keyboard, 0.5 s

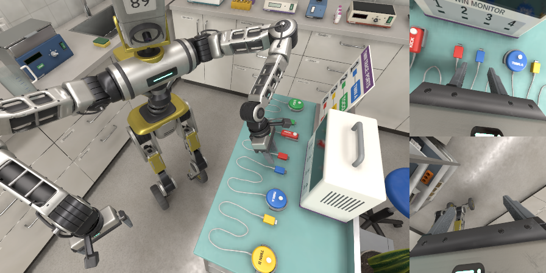R -293 649 140, 0 100 0, -80 0 -60, 110. L 232 649 415, 46 87 -20, -40 0 -92, 47. Base. Camera 731, -2 79 61, 100 2 0

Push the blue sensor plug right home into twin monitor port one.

L> d22 f40 s17 q1
